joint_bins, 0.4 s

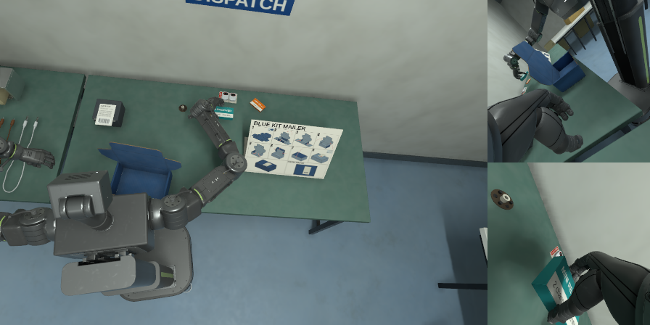R joints 57 54 -59 86 27 -76 30, 608 -424 927, -7 -49 -87, 99 -14 0, 54, tips 13 -1 105, 18 64 106, 3 67 105, -10 61 102, -23 63 92. L joints 50 84 -60 107 121 -74 -81, 381 331 939, -1 -1 -100, 10 100 -1, 34, tips 12 -16 104, 18 -63 106, 4 -63 105, -10 -62 102, -23 -65 92. Torso joints 725. Base. Camera -154 -292 2227, 34 -16 -93, -13 -98 12

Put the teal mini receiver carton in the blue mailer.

128 130 128 132 128 127 129 125 128 127 128 128 128 128 128 128 128 127 129 128 128 128 128 127 130 128 130 129 129 127 108 128 128 128 128 128 128 128 128 128 128 128 128 128 128 128 128 80 142 121
